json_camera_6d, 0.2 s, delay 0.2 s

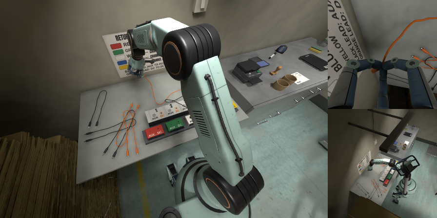R -177 -228 716, -24 35 91, -30 86 -41, 0, tips 0 -8 133, 8 5 131, -5 5 133. Base. Camera 1503, 0 -53 -85
{"arm": {"position": [-0.177, -0.228, 0.716], "rotation": [0.925, 0.367, 0.103, -0.297, 0.864, -0.407], "gripper": 0.000, "thumb": [0.000, -0.008, 0.133], "index": [0.008, 0.005, 0.131], "middle": [-0.005, 0.005, 0.133]}, "base": [0.000, 0.000, 0.000]}

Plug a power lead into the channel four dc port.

{"arm": {"position": [-0.172, -0.280, 0.636], "rotation": [0.927, 0.337, 0.162, -0.290, 0.922, -0.256], "gripper": 0.000, "thumb": [0.000, 0.003, 0.125], "index": [-0.001, -0.001, 0.123], "middle": [0.007, -0.005, 0.121]}, "base": [0.000, 0.000, 0.000]}
